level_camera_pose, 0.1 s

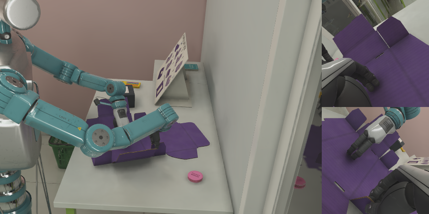R 24 871 1297, 10 99 4, -33 0 94, 0, tips 16 40 124, 21 51 124, 5 52 126. L -128 915 1390, -4 100 -3, -49 1 87, 51, tips 15 -13 124, 21 -80 125, 4 -79 125. Base. Camera 933, 2 47 88, 100 -5 0
R506718574510599504467500594000t500500500i500500500m500500500 L468729597496600497451501587051t500500500i500500500m500500500 B500500500

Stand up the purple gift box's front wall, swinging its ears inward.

R506718574510599503467500594000t505537480i497479488m500484491 L468731598495600497451500587056m499491502
